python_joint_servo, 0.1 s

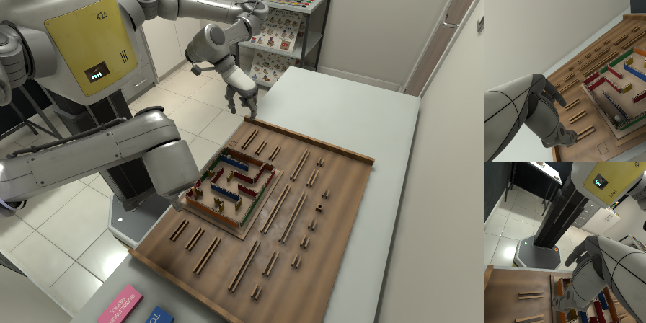R joints 70 61 -64 105 125 -92 -92, 519 -218 166, 0 0 -100, -87 49 0, 42, tips 12 10 134, 16 91 136, 7 47 80, -11 44 71. L joints 55 55 -67 143 34 -97 93, 516 140 167, 0 -1 -100, -100 -1 0, 34, tips 13 -16 134, 16 -86 135, 7 -47 78, -11 -44 71. Torso joints 725. Base. Camera 865 -426 698, -35 55 -76, 86 50 -3
right.servo_j([1.214, 1.061, -1.118, 1.840, 2.177, -1.598, -1.602])
right.gripper.move(0.042)
right.move_thumb(0.012, 0.010, 0.134)
right.move_index(0.016, 0.091, 0.136)
right.move_middle(0.007, 0.047, 0.080)
right.move_ring(-0.011, 0.044, 0.071)
left.servo_j([0.968, 0.963, -1.168, 2.498, 0.602, -1.688, 1.623])
left.gripper.move(0.034)
left.move_thumb(0.013, -0.016, 0.134)
left.move_index(0.016, -0.086, 0.135)
left.move_middle(0.007, -0.047, 0.078)
left.move_ring(-0.011, -0.044, 0.071)
torso.move(0.725)
base.move(0.000, 0.000, 0.000)

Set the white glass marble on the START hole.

right.servo_j([1.215, 1.060, -1.119, 1.841, 2.176, -1.598, -1.601])
right.move_thumb(0.013, 0.010, 0.134)
right.move_index(0.016, 0.091, 0.135)
right.move_ring(-0.011, 0.043, 0.070)
left.servo_j([0.965, 0.965, -1.171, 2.497, 0.593, -1.688, 1.619])
left.gripper.move(0.042)
left.move_thumb(0.012, -0.010, 0.134)
left.move_index(0.016, -0.091, 0.135)
left.move_middle(0.007, -0.047, 0.080)
base.move(0.000, 0.000, 0.001)
